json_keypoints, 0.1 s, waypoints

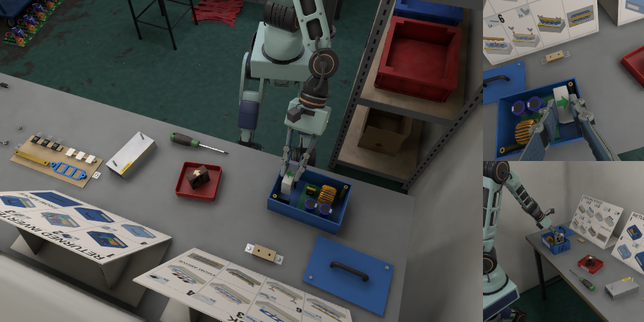R 528 77 127, 56 -15 -82, -25 -97 0, 24. Base. Camera 976 63 875, -52 -14 -84, -18 98 -5
{"arm": {"points": [460.9, 94.2, 225.3, 533.1, 97.9, 127.1, 522.1, 55.6, 127.1]}, "base": [0.0, 0.0, 0.000]}

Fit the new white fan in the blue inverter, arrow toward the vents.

{"arm": {"points": [460.7, 93.7, 205.3, 530.1, 86.4, 107.1, 525.1, 67.1, 107.0]}, "base": [-0.1, -0.2, 0.000]}
